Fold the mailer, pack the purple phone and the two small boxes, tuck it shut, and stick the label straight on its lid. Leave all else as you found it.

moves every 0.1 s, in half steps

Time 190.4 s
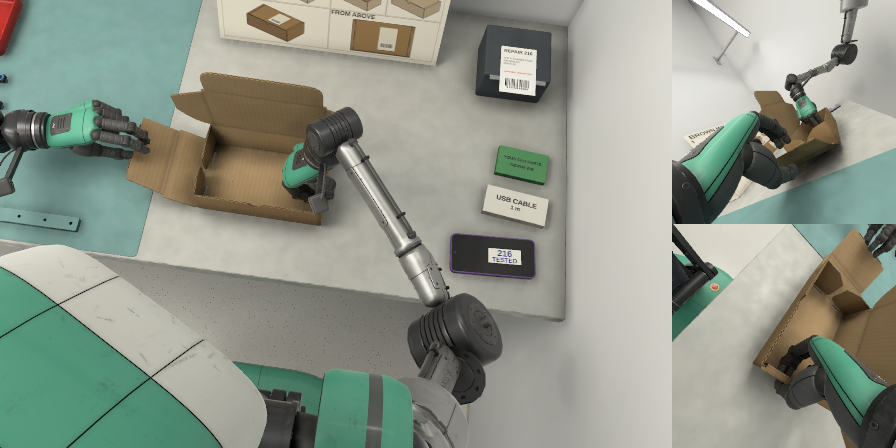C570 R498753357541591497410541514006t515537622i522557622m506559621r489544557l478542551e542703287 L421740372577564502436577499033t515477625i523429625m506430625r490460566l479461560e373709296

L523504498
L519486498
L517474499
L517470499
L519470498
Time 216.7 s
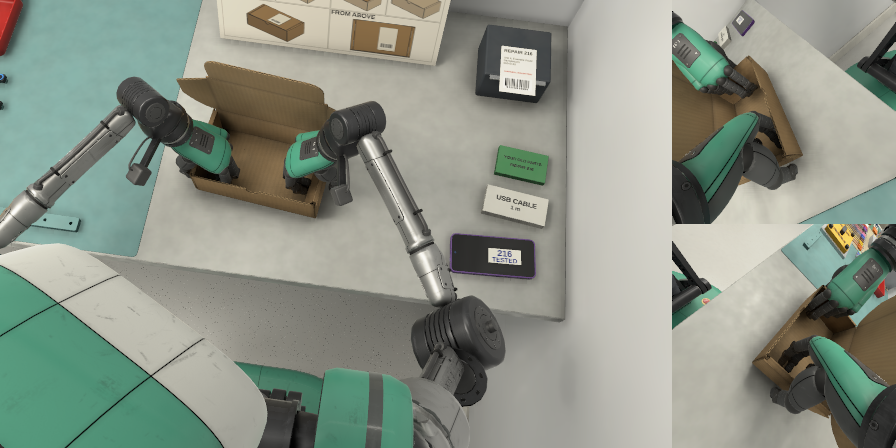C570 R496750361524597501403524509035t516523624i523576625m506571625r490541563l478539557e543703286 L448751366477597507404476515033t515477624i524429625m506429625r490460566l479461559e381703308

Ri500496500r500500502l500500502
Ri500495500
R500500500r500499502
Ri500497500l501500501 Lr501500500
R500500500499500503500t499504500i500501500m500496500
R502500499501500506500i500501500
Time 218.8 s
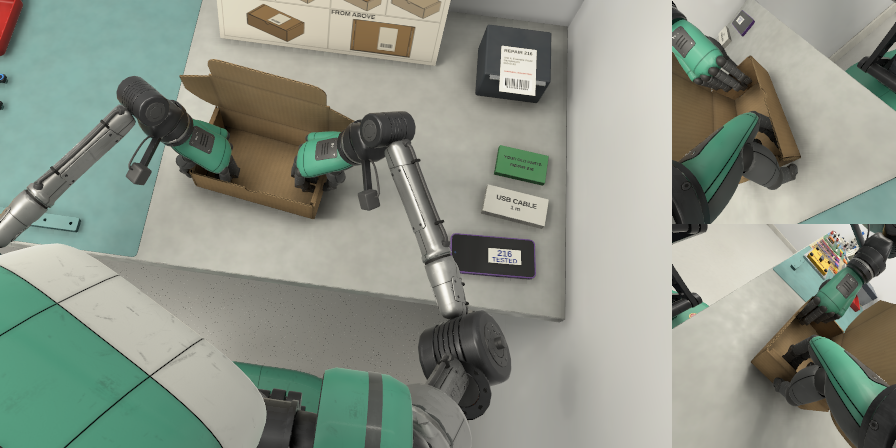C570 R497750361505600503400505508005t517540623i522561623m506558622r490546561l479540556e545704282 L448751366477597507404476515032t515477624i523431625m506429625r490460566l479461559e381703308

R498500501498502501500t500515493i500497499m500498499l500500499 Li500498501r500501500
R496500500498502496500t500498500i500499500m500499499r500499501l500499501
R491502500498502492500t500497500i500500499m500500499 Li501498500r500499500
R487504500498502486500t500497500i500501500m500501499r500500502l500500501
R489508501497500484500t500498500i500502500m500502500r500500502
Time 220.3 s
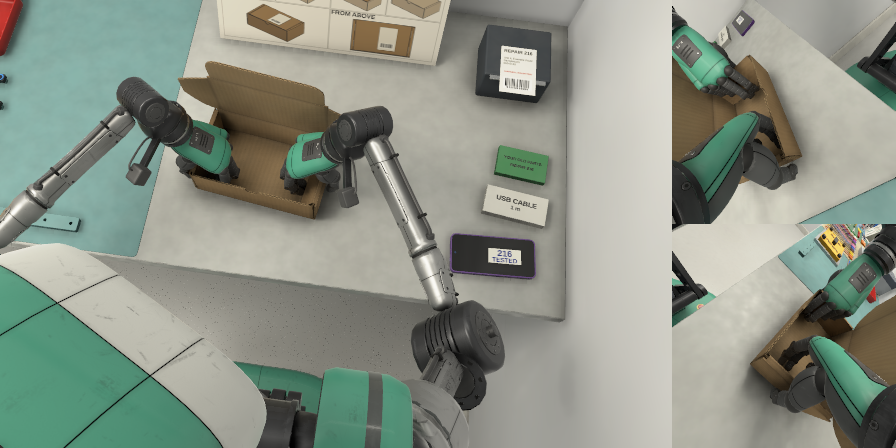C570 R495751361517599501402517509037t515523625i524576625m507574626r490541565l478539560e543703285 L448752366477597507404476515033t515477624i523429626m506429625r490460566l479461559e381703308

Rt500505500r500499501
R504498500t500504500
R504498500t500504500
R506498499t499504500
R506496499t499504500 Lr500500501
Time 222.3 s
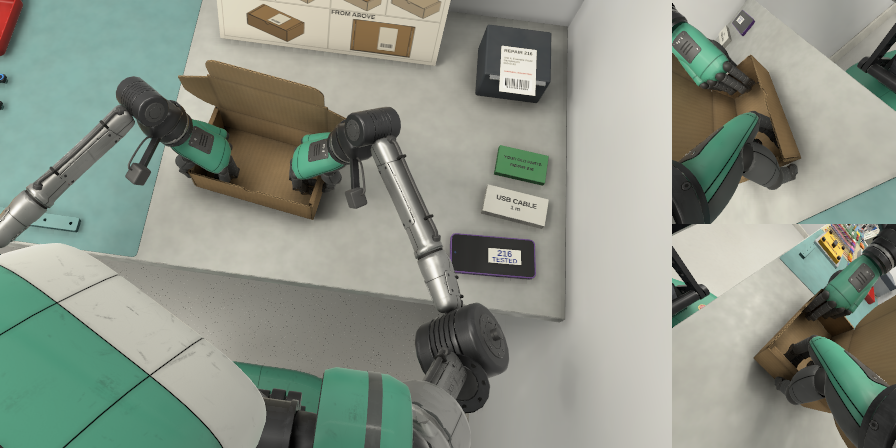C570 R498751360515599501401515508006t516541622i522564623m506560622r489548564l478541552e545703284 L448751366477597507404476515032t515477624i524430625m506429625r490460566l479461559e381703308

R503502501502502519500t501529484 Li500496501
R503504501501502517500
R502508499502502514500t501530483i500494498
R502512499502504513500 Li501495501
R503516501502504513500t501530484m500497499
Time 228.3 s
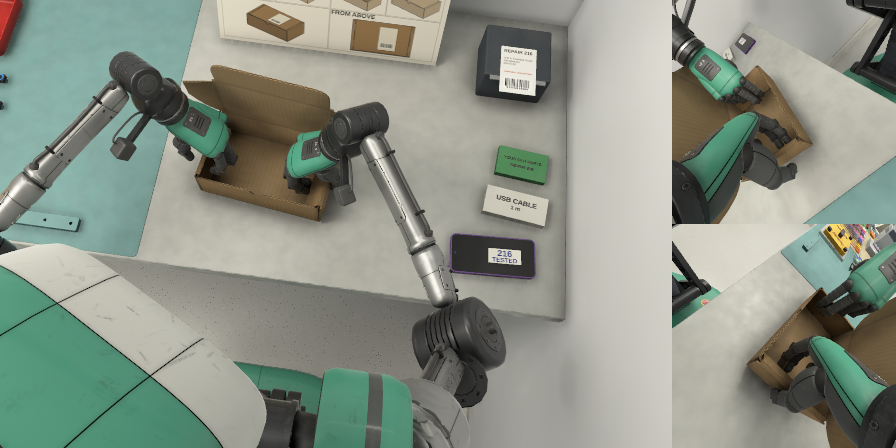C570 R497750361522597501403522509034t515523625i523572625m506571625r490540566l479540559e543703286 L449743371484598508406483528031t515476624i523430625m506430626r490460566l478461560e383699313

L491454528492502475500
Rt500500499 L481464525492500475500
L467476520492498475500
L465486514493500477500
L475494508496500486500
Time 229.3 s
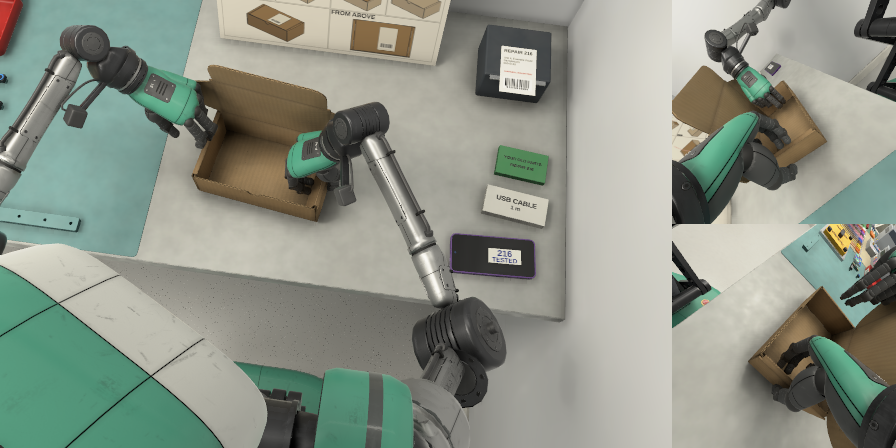C570 R497750361522597501403522509023t516529623i523569625m506566624r490540563l479540557e544703286 L443734377508600501405507529032t515477624i523430625m506430626r490460566l478461560e381697313

Rt499499500m500500501r500500497l500500498
Rt499499500i500499500r500500497l500500498 L501500497
Rt499499500i500499500r500501499l500501499 L504506494500498500500
L507512492
Rt500499500m500501500r500501502l500500502 L507514492500496500500
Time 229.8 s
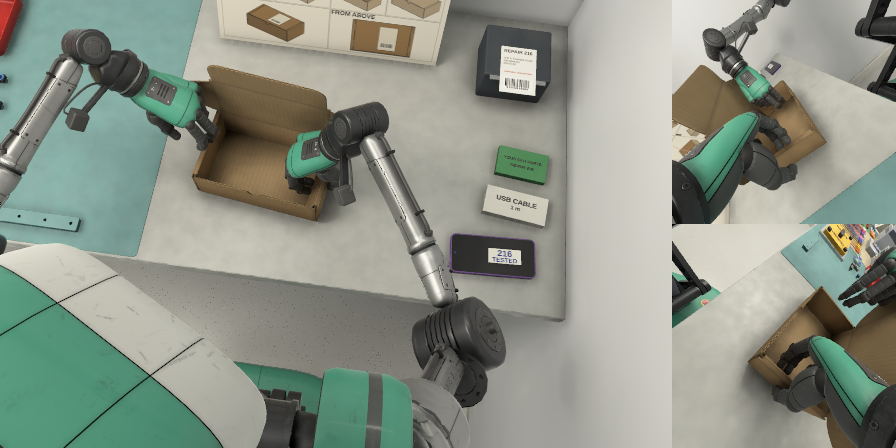C570 R497750361522597501403522509025t515527624i523569625m506566625r490541560l479540554e543703286 L444735376508600501404507529032t515477624i523430625m506430626r490460566l478461560e380698313

Rr500500502 L507514492
Rr500500502l500499502 L504516494
Rr500499502l500499502 L501518497
L500520500
L498524501
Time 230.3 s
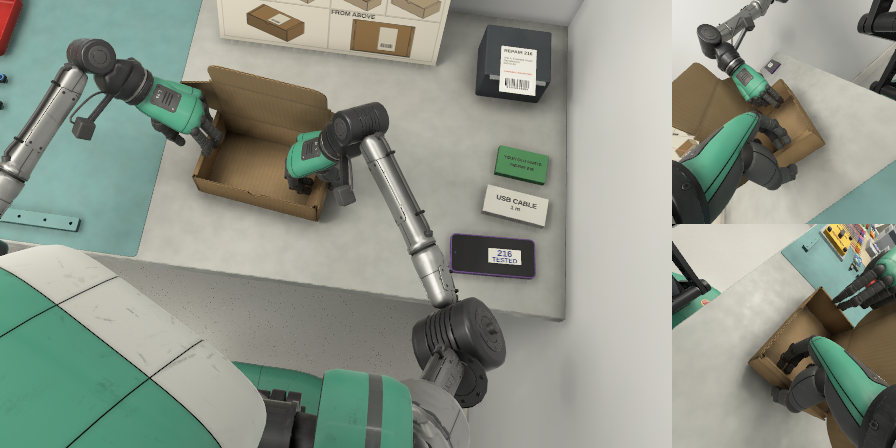C570 R497750361522597501403522509027t515526624i523568625m506567625r490540564l478539558e543703286 L445738375509600502404508527031t515477624i523430625m506431624r490460566l478461560e380700311

hold
Rr500500501 Lm500497502
Lm500497503
Li501499500m500496503
Rl501500501 Lm500496504
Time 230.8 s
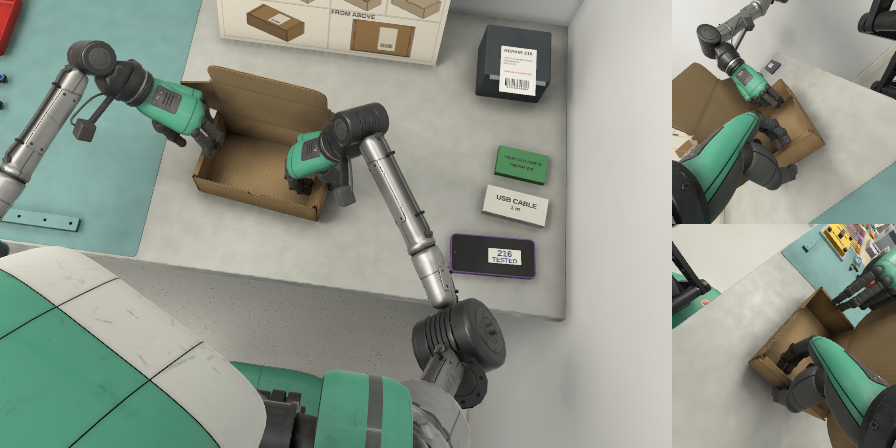C570 R497750360522597501403522509027t515526624i523568625m506567625r490540565l478539558e543703286 L445739375510600502404509528031t515477624i524430625m506431623r490460566l478461560e381700311

hold
hold
Lm500495504
Lm500495505
L496520500i499501500
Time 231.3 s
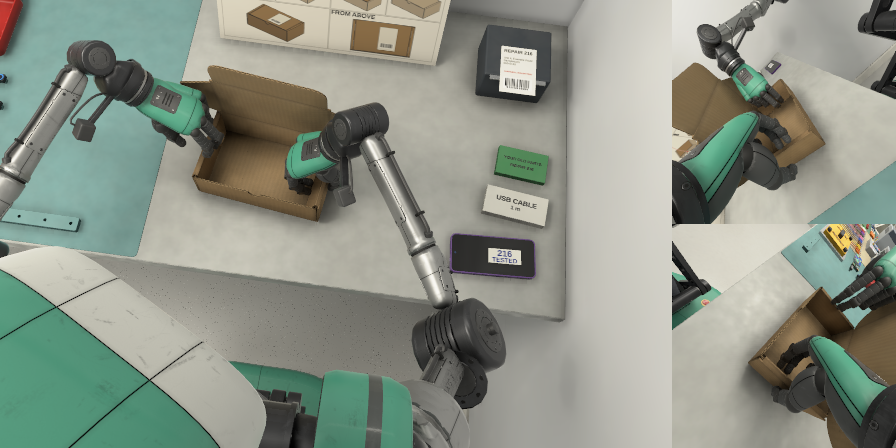C570 R497750360522597501403522509027t515526624i523568625m506567625r490540565l479539559e543703286 L445738375510600502404509528032t515477624i524429625m506431624r490460566l478461560e381700311

L496526500498498505500m500494505
L496532502
L496536502
L496538500m500492505
Rt500497501i500503500m500504501r500500501l500500501 L494538501
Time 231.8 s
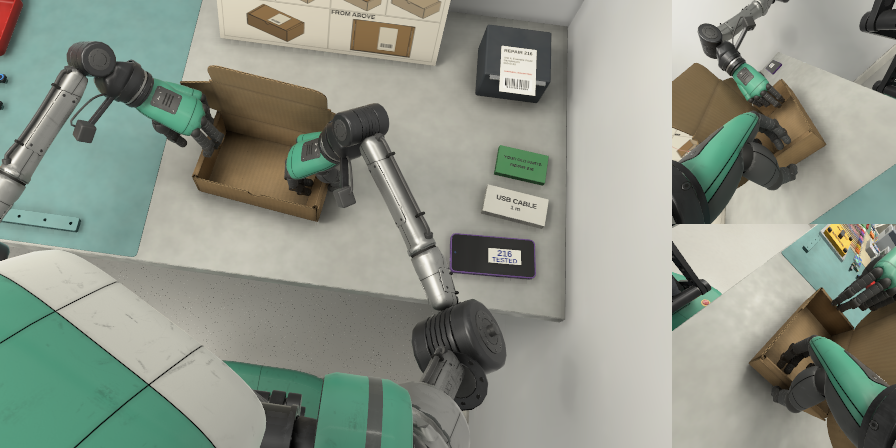C570 R497750360522597501403522509027t515526624i523569625m506567625r490540565l479539559e543703286 L446739375510599502404509527031t515477624i523430625m507432624r490460566l478461560e381700311

Lm499491506
Lm499490506
Rt500499500 Lm499489506
hold
Lm500488506
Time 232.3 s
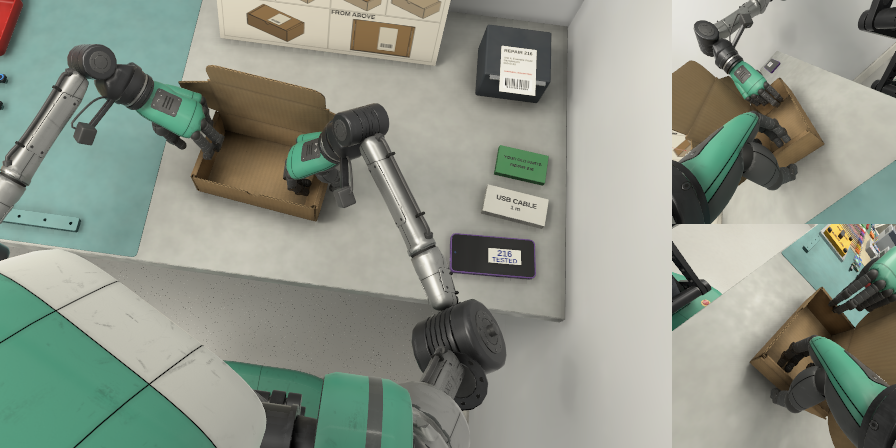C570 R497750360522597501403522509034t515523625i524572625m506571626r490540566l479539560e543703286 L445742374509600501404508527036t515477624i523428626m506423629r490460566l478461560e381701310

Lm500503499
Li500502500m501507497
Ri500498500 Lm500507496
hold
hold
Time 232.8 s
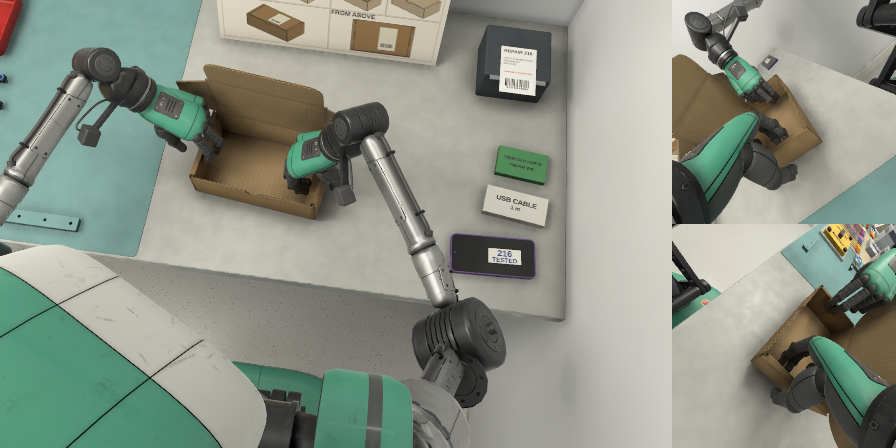C570 R497750361522597501403522509034t515523624i524573626m506571626r490540566l479539560e543703286 L445743375507600501404507527033t515477624i524429626m506428626r490460566l478461560e381701311

Ri500497500 L499500498i500503499
L499498498m500502500
Ri500497500
Ri500497500 Lm500501500
Ri500497499
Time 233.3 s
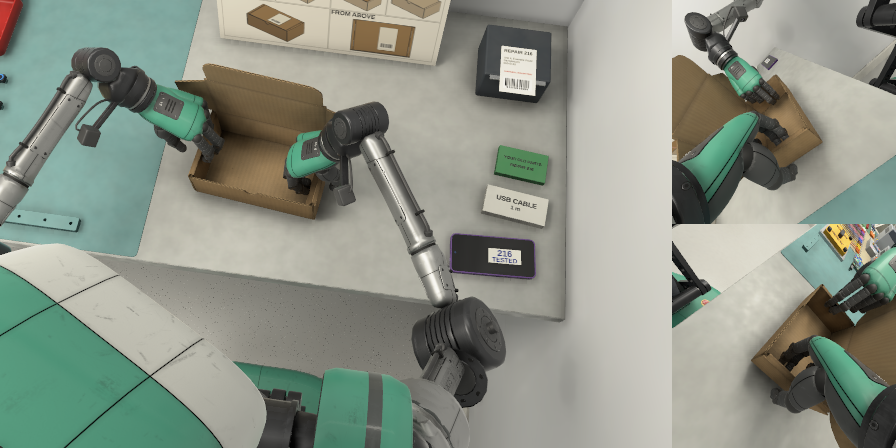C570 R497750361522597501403522509033t515523624i524572626m506571626r490540566l479539560e543703286 L445743375507600501404507527032t515477624i524430625m506430625r490460566l478461560e381701310

Ri500497499r499500500
hold
R502496499500504500500 Lm501500500
R502486499501508502500
R504480498501514506500
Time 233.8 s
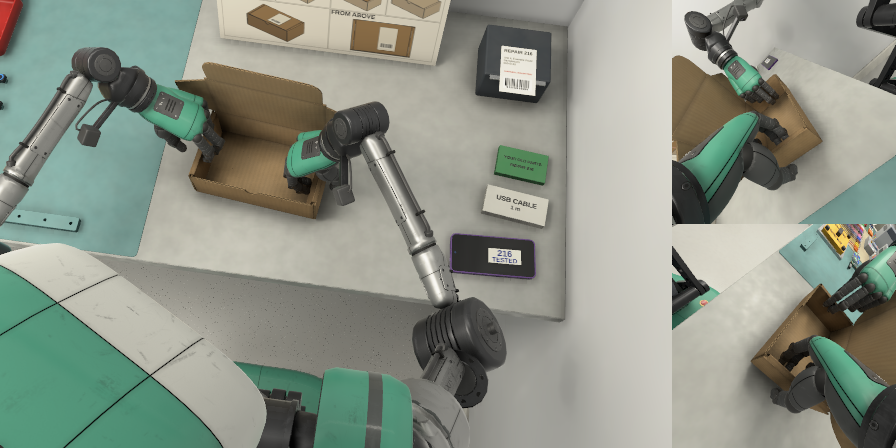C570 R497749361522598500403522511033t515523624i524570625m506571626r490540566l479539560e544703286 L445743375507600501404507527033t515477624i524429625m507429626r490460566l478461560e381701310

R507478497502516510500
R512482497502516514500 Lm500501499
R515490495502516514500 Lm499502499
R513498494502512514500 Li500503500
R513502494502506510500
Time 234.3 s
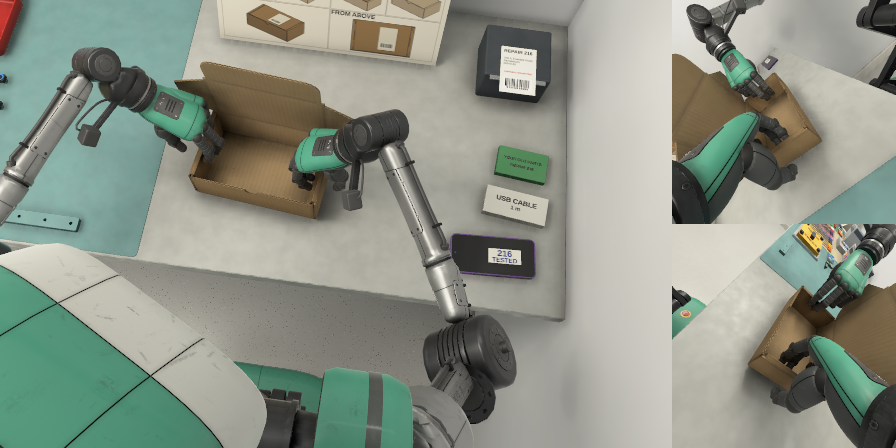C570 R498746360513599500404512523033t515523624i524571625m506572626r490540566l479539560e547704280 L445743375507600501404507527033t515477624i524429625m506429625r490460566l478461560e381701310

R512500497i499497499m500499499r501500500 Lm500502500
R510502498
R508502498 Li500504499
R506502499m500498500 Lm500503499
Li499504499
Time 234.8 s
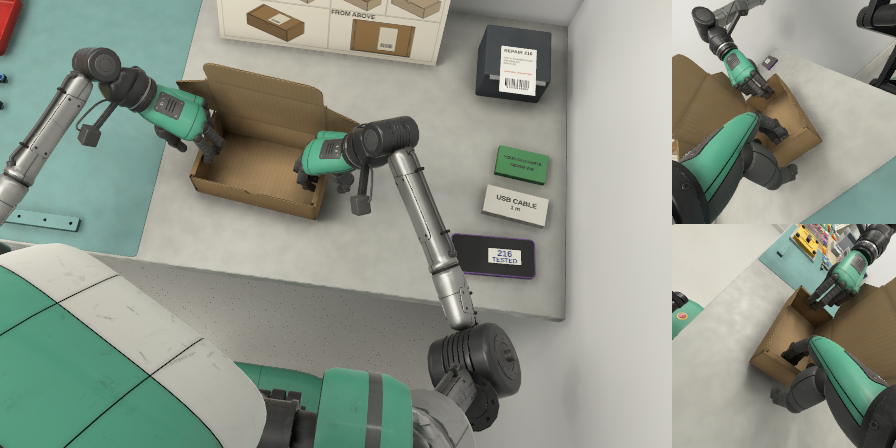C570 R500747359509600501403509525034t515523624i524571625m506572625r491540566l479539560e548705278 L445743374507600501404507527033t515477624i524429626m506429626r490460566l478461560e381701310

hold
Rm500497499r499500500 Li499504499m500503499
Ri499496500
Li500505499
Lm500503499
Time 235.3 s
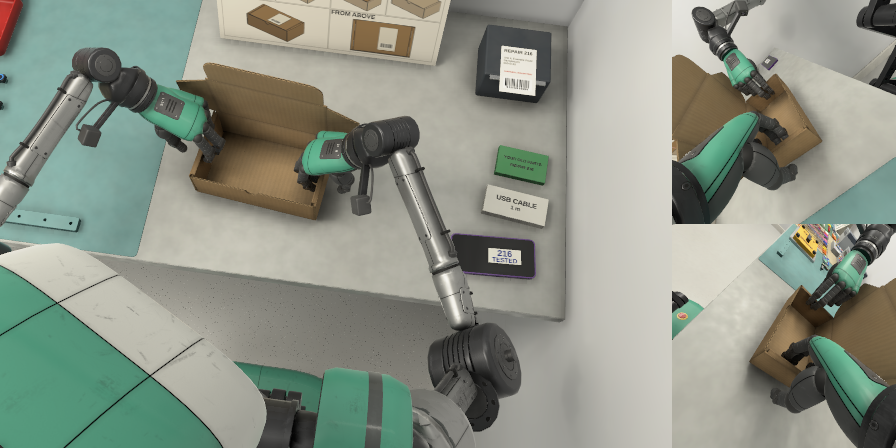C570 R500747359509600501403509525034t515523624i523571626m506572626r490540566l479539560e548704278 L445743374507600501404507527033t515477624i524429625m506429625r490460566l478461560e381701310

R503504501
R503508501i500496499m500497499r500500501
R504512498 Lm500504499
R504512498m500496499
R504516498 Li499505500
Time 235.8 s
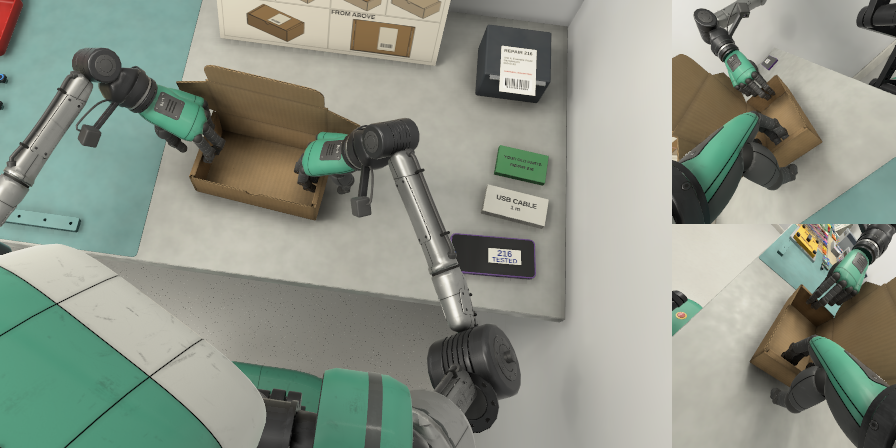C570 R500748359509600502403508525033t515523624i523571625m506571625r490540566l479539560e548705278 L445743374507600501404507527032t515477624i524429625m507430625r490460566l478461560e381701310

R504520498
R504524498
R505528497
Rr501500502 Lm499503500
Rm500500499r501500503 Li499505499
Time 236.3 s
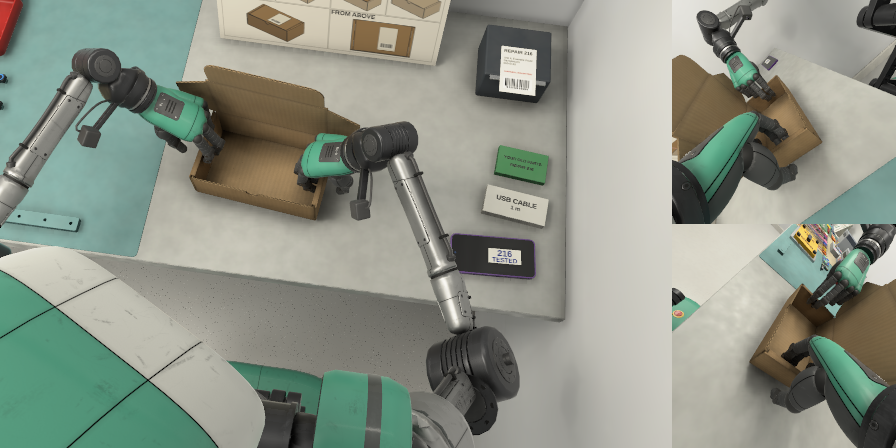C570 R500749360509600503403508525030t515523624i523568625m506569625r490540564l479539560e548705278 L445743374508600501404507527032t515477624i524430626m506429625r490460566l478461560e381701310

Ri501500500m500501500 Li499505498
Ri501501500m500502501r500500504
hold
Ri500502500 Lm501503499
Rr499500504
R507524497r499499505 Li500504499
R507528497 Lm500503498
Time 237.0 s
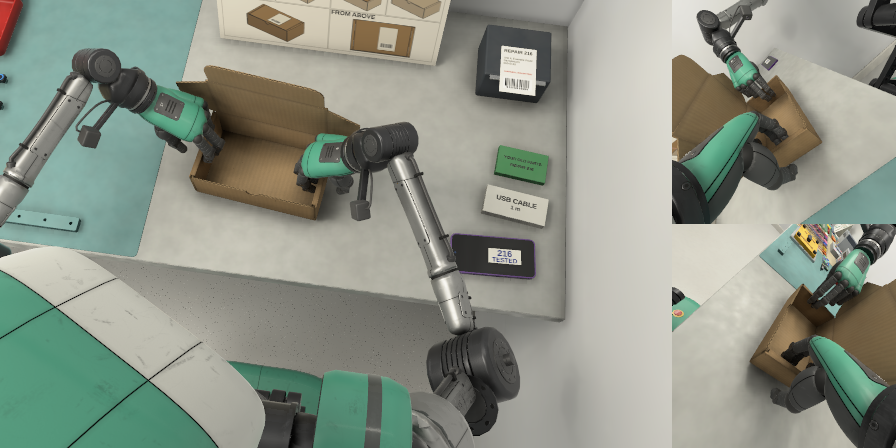C570 R500749360509600504403508525032t515523624i524570625m506570625r490540565l479539560e548705278 L445743374508600501404507527032t515477624i523430625m507430626r490460566l478461560e381701310

R507532497
R507536497r500500505 Li500505499
R507538497 Lm500503499
hold
Rr500501506 Li500505499
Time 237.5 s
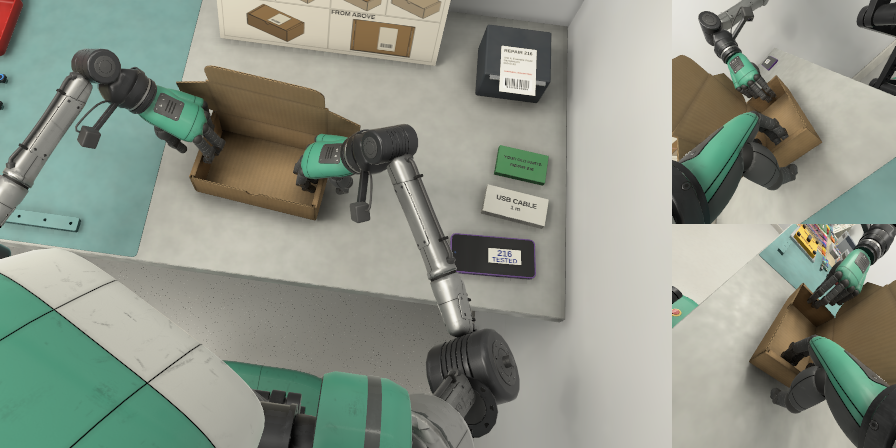C570 R500749360508600505403507525032t515523624i524571625m506570625r490539564l479539560e548705277 L445743374508600501404507527032t515477624i524430625m506430625r490460566l478461560e381701310

hold
hold
R509522496r500501507
R507508497 Lm500503500
R505500497r500501506
R502496499
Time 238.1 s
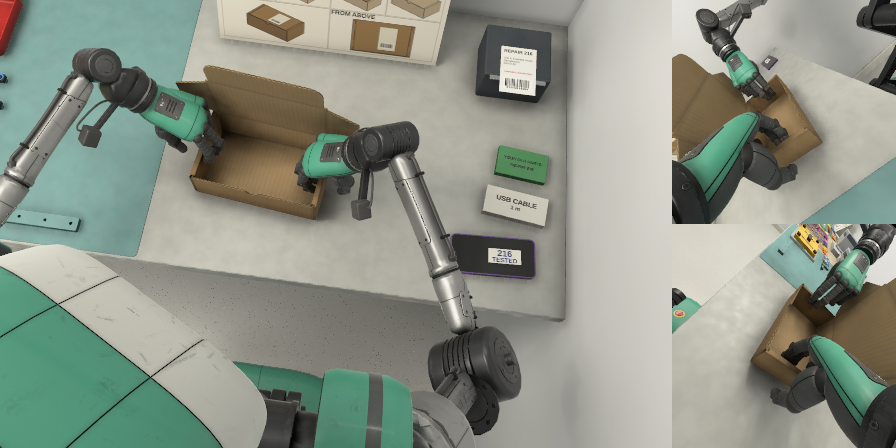C570 R500748359509600503403508525033t515523624i524571625m506571626r490540569l479539560e549705278 L445743374507600501404507527032t515477624i524430625m506430625r490460566l478461560e381701310

hold
Rr500501501 Li500504500
Rm500498499
Ri499498500r500501500
Li499503499
R498500501m500497499 L495500498500498500500m499501499
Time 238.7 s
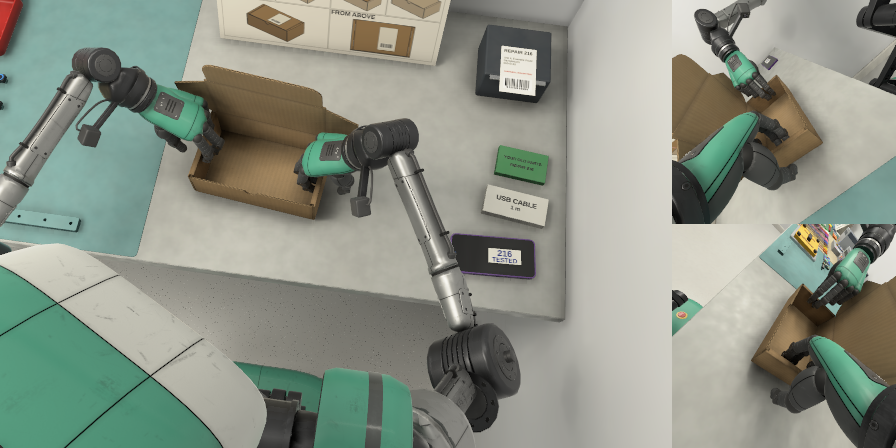C570 R500748359509600501403509525034t515523624i523572625m506572626r490541570l479539560e548705278 L445743374507600501404507527031t515477624i524431625m506431625r490460566l478461560e381701310

R493500503500496500500i500497500r500500499 L488500494500496500500i499502499
R490500507500492500500 L482500491500492500500
R488500508500490500500i500497500m500496499r500500498 L481498489500492500500m500501500
R486500509500490500500r500500498 L480500490500490500500i500502500
R486500507500490500500 L480498490500492500500e472500482
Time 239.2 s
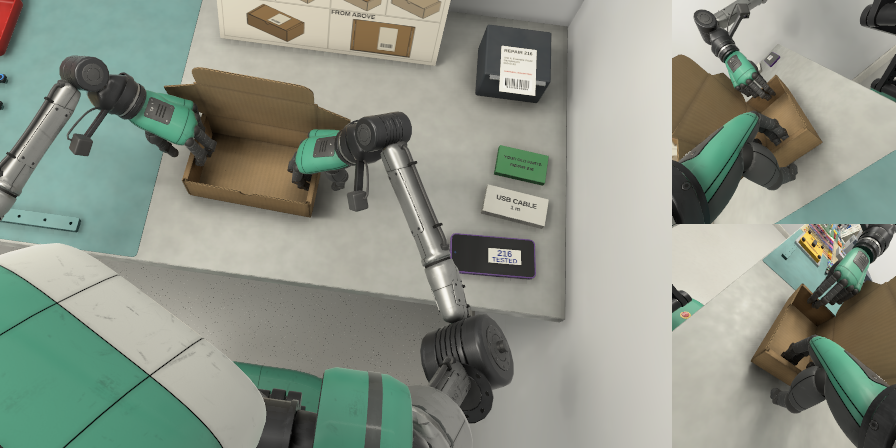C570 R497748361509600502402509518033t515523624i524571626m506571625r490541568l479539560e546704281 L441743372507600502402507520032t515477624i524430626m506430625r490460566l478461560e377702307

R487500506500492500500r500499498 L480500490500490500500
R487500506500492500500m500497499 L480498490500492500500
R491500504500492500500 L482500491500492500500i500503499m501502499
Ri500497499
R501500502
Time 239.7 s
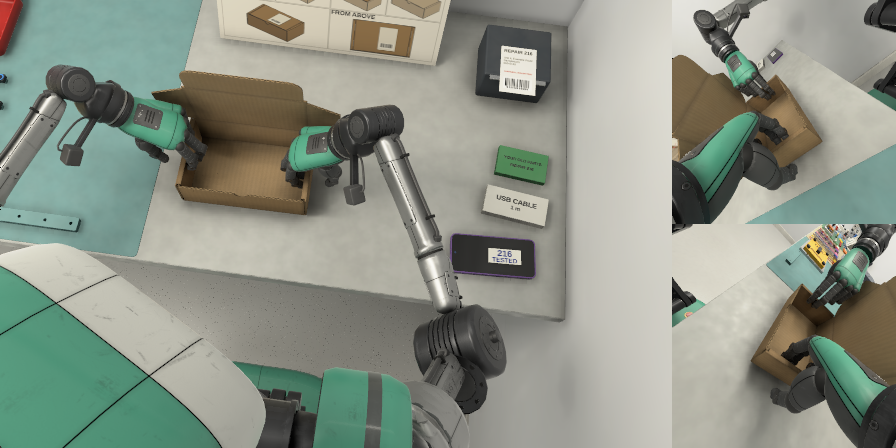C570 R495748362509600502401508513033t515523624i524571626m506571625r490540566l479539560e544704284 L438743370507600502401507515033t515477624i524429625m507429625r490460566l478461560e372702303

hold
Rm500496499 Li499504499
R500498500 L498498501
R496494500i499497500 L504496498501498502500
R489490501 L509494496i500505499
R486486502 L513494494499496503500m499502500
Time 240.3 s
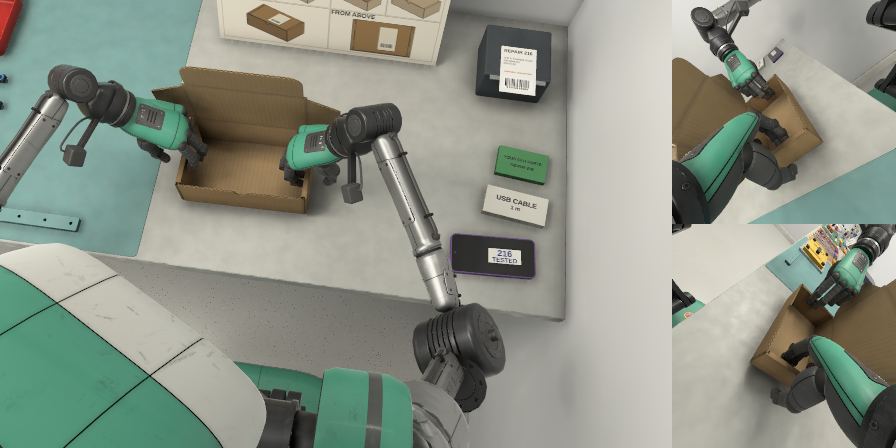C570 R494747362509600502401509513030t515523624i523568625m506568625r490540566l479539560e544704284 L439743370506600502401506514030t515477624i523432625m507431625r490460566l478461560e372702303

R483486501i500500499m500499499 L513494494i500502500m499500500
R487490502i500502500m500502500 L509496496i500498501m500499501
Rm500503501 Li500497501
R500498500i501502501 Li500497500m500499500
Li500498500
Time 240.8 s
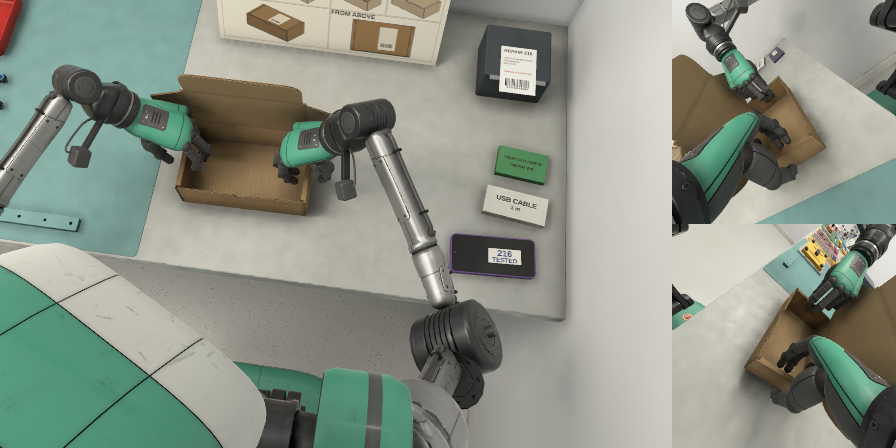C570 R492745363509600502401509513032t515523624i524571626m506570625r490540566l479539560e543703285 L440742369506600502401506513032t515477624i523430625m506430625r490460566l478461560e372703303

hold
R501476497499500503500t500495500i500505500m500505500 L500488500
R503434496502502508500t500489500i500510500m500511500 L499468498502498499500
R510412493503512512500t500485500i500515500m500515500 L496452500
R518428487502524510500t500483500i500517500m500517500 L488448499501498497500
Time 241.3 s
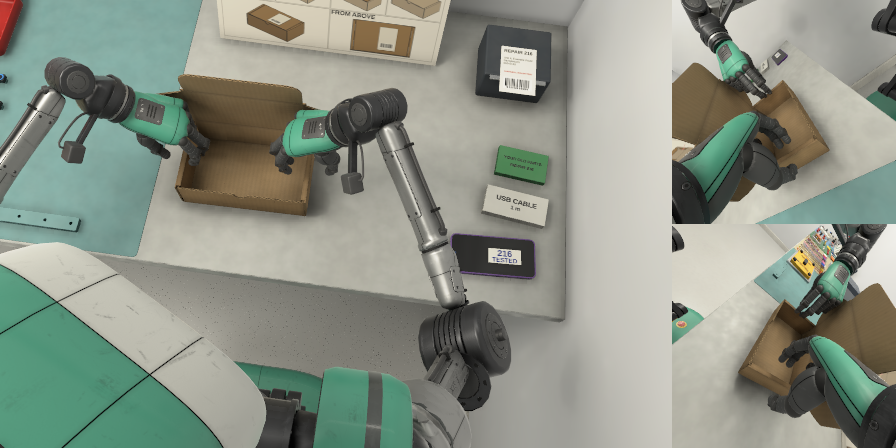C570 R493733362504600503402503518059t515510625i524584626m506584625r490540566l479539560e545702285 L440736369506600503401506512032t515477624i524430625m506430625r490460566l478461560e371702304

R528454484501536506500t500483500i500517500m500517500 L478452500499500494500
R533468485501540506500 L464464499500500491500
R544480486500540504500 L455482495499500489500
R558492486499538503500 L450500488498500487500
R571500486498540501500 L448510485498500487500
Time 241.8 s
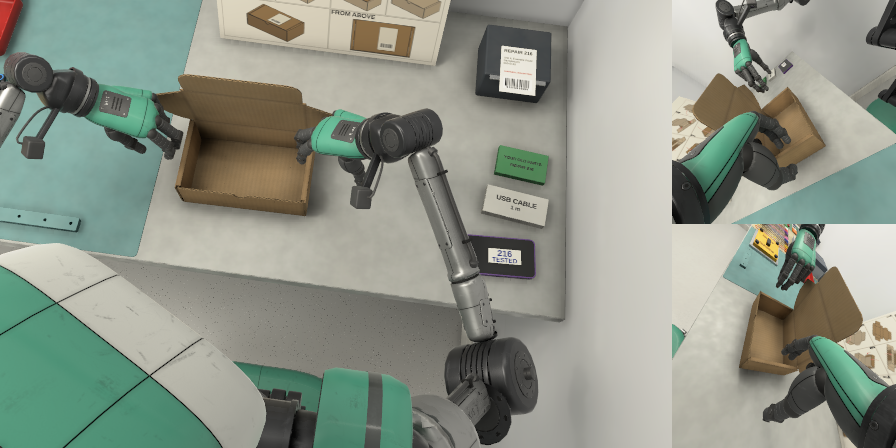C570 R504727358501600503413499549087t515496625i524598626m507598625r490540566l479539560e553703274 L430730368515599502402515511032t515477624i524430625m506430625r490460566l478461560e365700300

R575504486498540501500 L448516483498500487500
R577504486500540500500 L460512486498500490500
R577504486500538500500 L477506493
R577504486500538500500
R577506486498540501500
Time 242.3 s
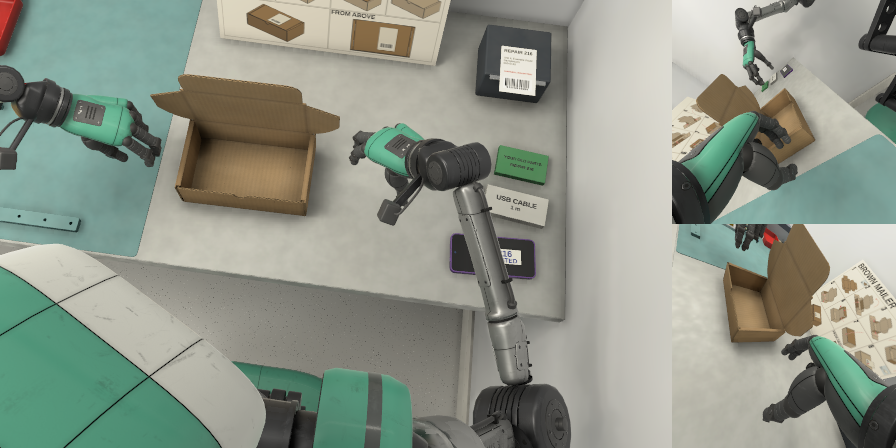C570 R521729355501600502432499574087t515496625i524598626m507598625r490540566l479539560e561702261 L423732366521598501403520511032t515477624i524430625m506430625r490460566l478461560e360701295

R578508478498540501500
R580512469500540500500e517494434
R580514460500538500500e515494429
R581516455500538500500e510492429
R581514457499538498500e505492431
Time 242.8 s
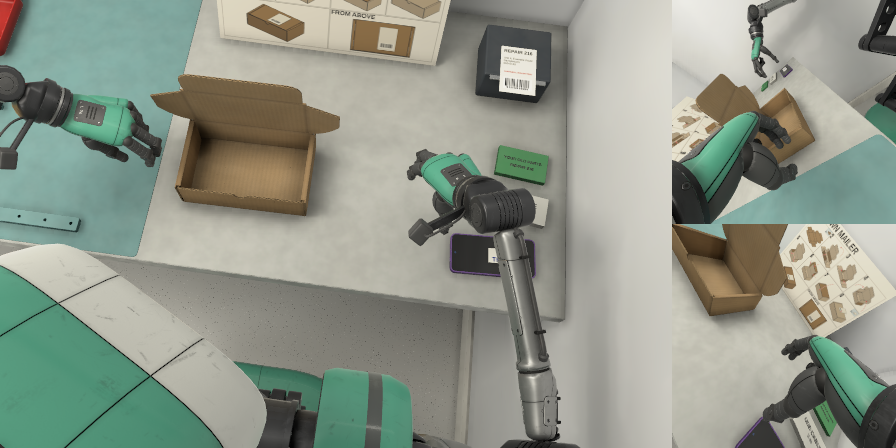C570 R544732346500600501465499594087t515496625i524598626m507598625r490540566l479539560e566700244 L424732366520598501403520511032t515477624i524430625m506430625r490460566l478461560e360701295

R581514457497540499500
R581516457498540501500
R581516457498540501500
R581516457500540500500
R581516457500540500500
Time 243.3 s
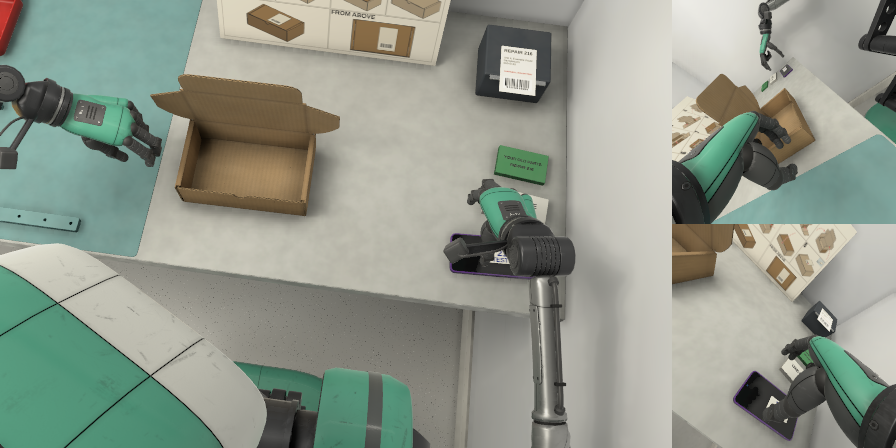C570 R562735336500600500496500600087t515496625i524598626m507598625r490540566l479539560e563700229 L424732366520598501403520511032t515477624i524430625m506430625r490460566l478461560e360701295

R565514465499530498500
R533506482497516499500
R509500496
hold
hold
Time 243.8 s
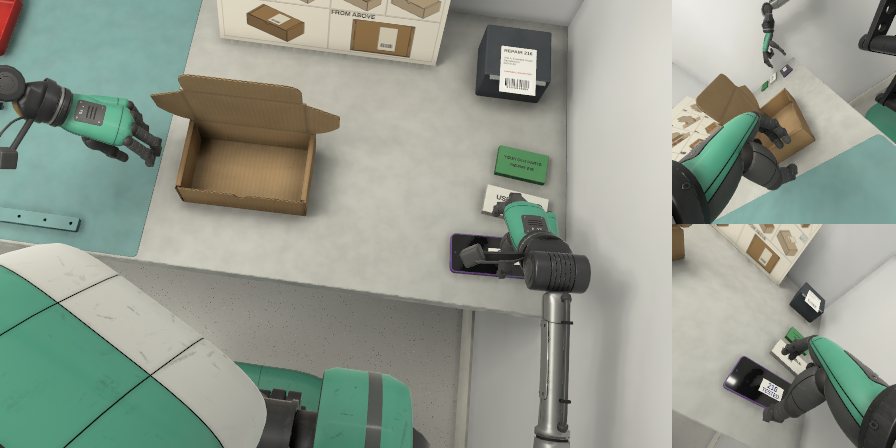C570 R571737331500600500510500600087t515496625i524598626m507598625r490540566l479539560e561700225 L424732366520598501403520511032t515477624i524430625m506430625r490460566l478461560e360701295

R500526500i500499500
R502554499t500503501i499500500m500498500
R504570498500498500500t501500500m500499500
R504564498t500503500m500498500
R504550498t500508501i500497501m500496500r500500497l500500498
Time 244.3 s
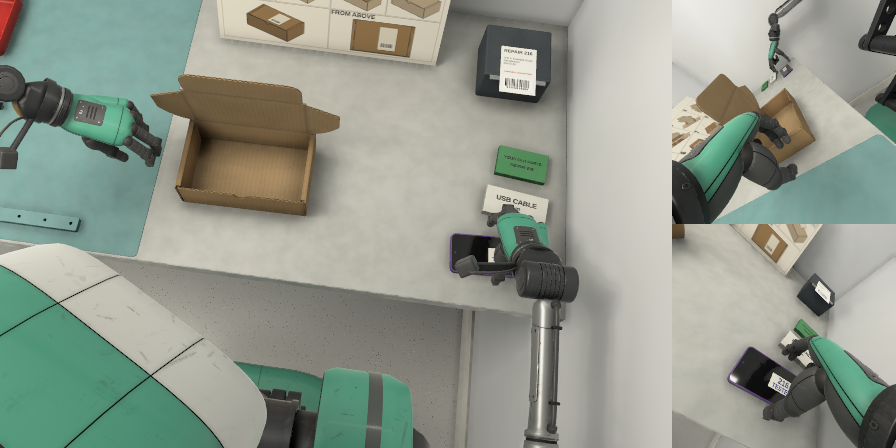C570 R571750331500600499509501600083t515499625i523598626m506596625r490540566l479539560e559702224 L424732366520598501403520511032t515477624i524430625m506430625r490460566l478461560e360701295

R502534499t500514501i500493501m500493500 L500500500
R500524500t500496499i500500499m500502500r500500501l500500501
R500522500r500500502
Rl500500501
R500504500
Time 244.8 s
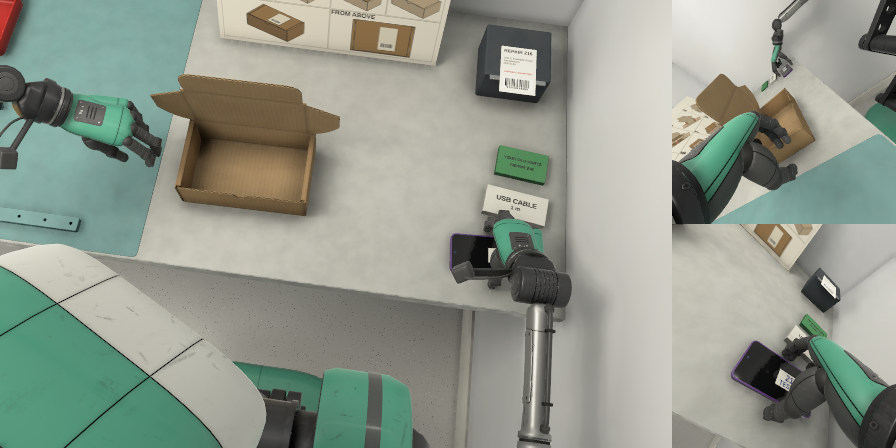C570 R571755331500600500509500600084t515497624i523597625m507596625r490540566l479539560e557704224 L424732366520598501403520511032t515477624i524430625m506430625r490460566l478461560e360701295

Rm500502500
Rm500503500
hold
Rt500506500i500494500m500494500
Rt500512500i500488500m500488500
Rt500512500i500487500m500487500
Rt500505500i500498500m500498500
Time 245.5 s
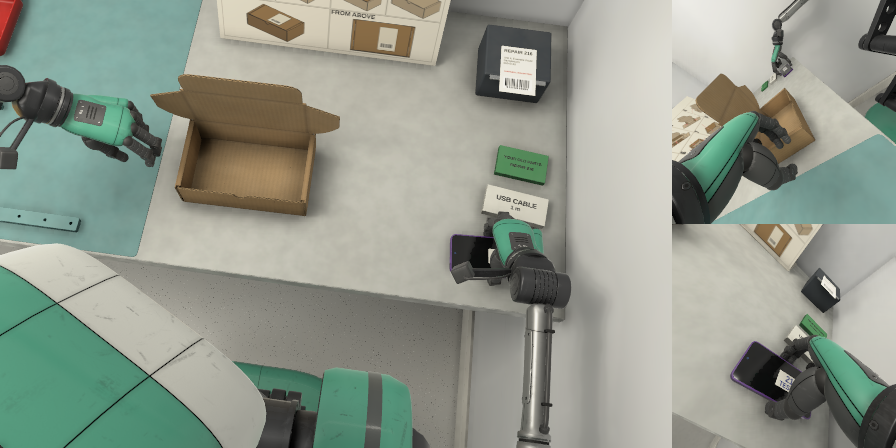C570 R571755331500600500509500600070t515504624i523589625m506589625r490540566l478539559e557704224 L424732366520598501403520511032t515477624i524430625m506430625r490460566l478461560e360701295

Rt501511500i500497500m500498500r500500498l501500498
Rt501520500i500493501m500494500r500500497
Rt501521499i499491500m500492499r500500497l501500497
Rt501523498i499487500m500488499r500500497
Rt501522498r500500497l501500497
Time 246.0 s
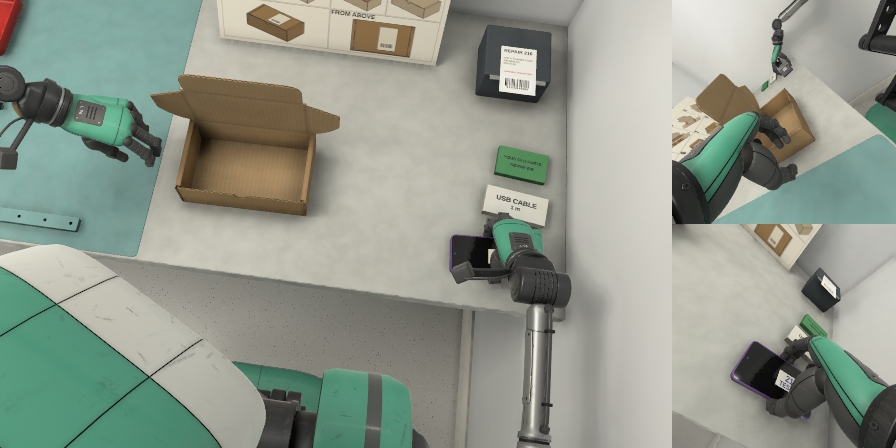C570 R571755331500600500509500600065t515507625i523587626m507587625r490540562l479539556e557704224 L424732366520598501403520511032t515477624i524430625m506430625r490460566l478461560e360701295

Rr500500497
Rr500500497l500500498
R500502500r500501497l500500498
R500492500
R500482500
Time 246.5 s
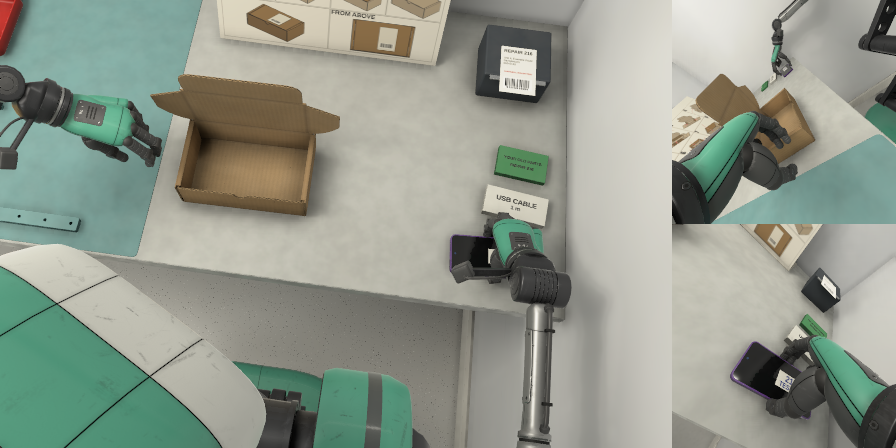C570 R571755331500600499509501600065t515507625i523587626m507587625r491540558l479539553e557704224 L424732366520598501403520511032t515477624i524430625m506430625r490460566l478461560e360701295

R500472500r499501499l500501499
R500470500
R500478500
Rr500501499l500501499
hold
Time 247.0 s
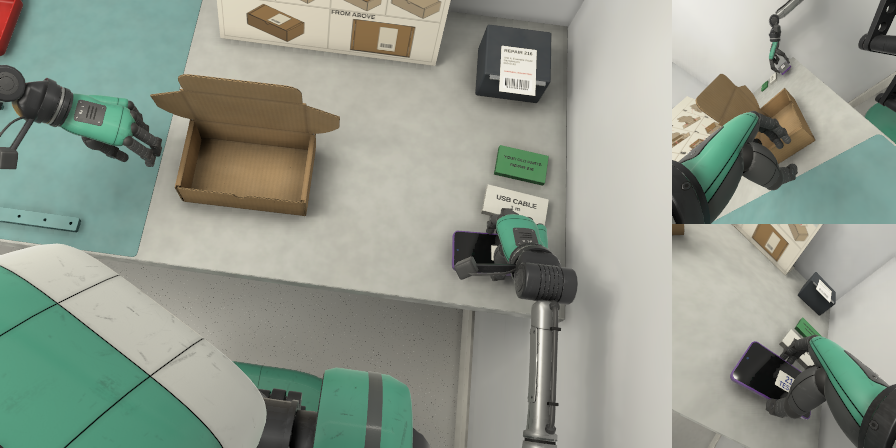C570 R571750331500600500509500600065t515507625i523587626m507587625r490542557l479540552e558703224 L424732366520598501403520511032t515477624i524430625m506430625r490460566l478461560e360701295

hold
R485456496
R464420495
R429422505
R402456518
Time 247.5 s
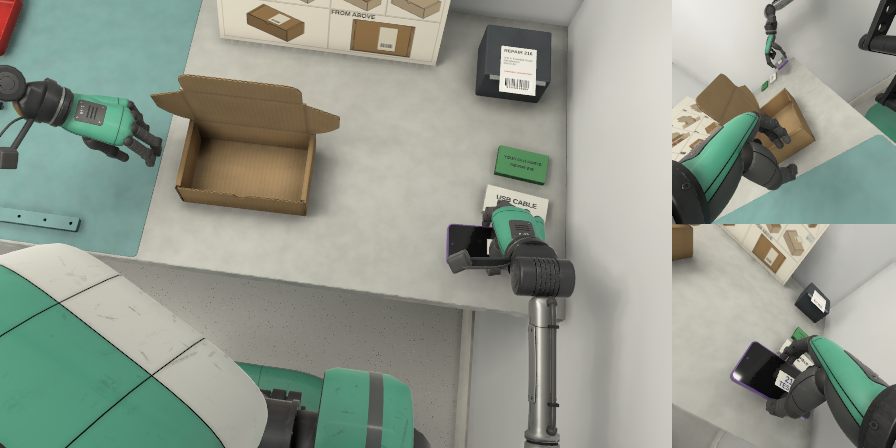C570 R565739331500600500509500600065t515507625i523587626m507587625r490542556l478541551e559702224 L424732366520598501403520511032t515477624i524430625m506430625r490460566l478461560e360701295

R387478527 L500500500
R385486528
R385488528
R384488526e470536554
R384486526501502502500
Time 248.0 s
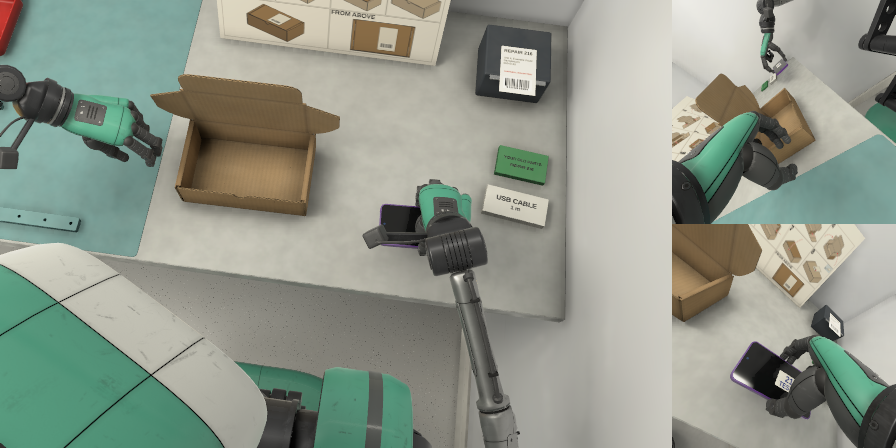C570 R539735337500600500509500600065t515507625i523587626m507587625r490542556l478541551e556708235 L424732366520598501403520511032t515477624i524430625m506430625r490460566l478461560e360701295

R385486528
R386488530
R387490532
R388494535
R389496541500502500500
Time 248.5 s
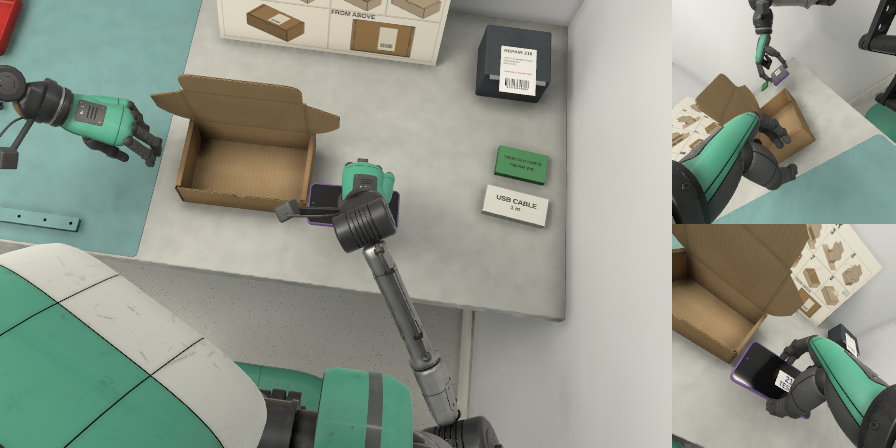C570 R508733346500600500510500600065t515507625i523587626m507587625r490542556l478541551e543716252 L424732366520598501403520511032t515477624i524430625m506430625r490460566l478461560e360701295

R391500545
R389500546501502502500
R391500545501502502500
R389498546e446486578
R391498545500502500500e469468592
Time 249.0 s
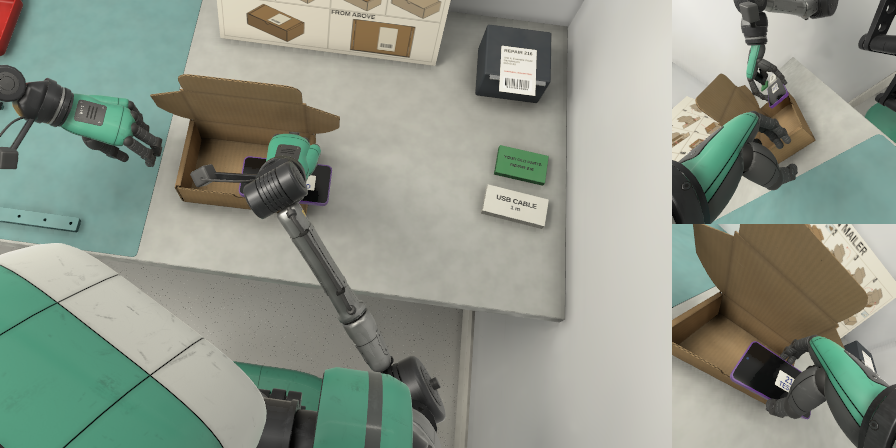C570 R480733357500600499511501599065t515507625i523587626m507587625r490542556l478541551e526718271 L424732366520598501403520511032t515477624i524430625m506430625r490460566l478461560e360701295

R398498542e479460592
R435498526501502502500e485472558
R474498510
hold
hold
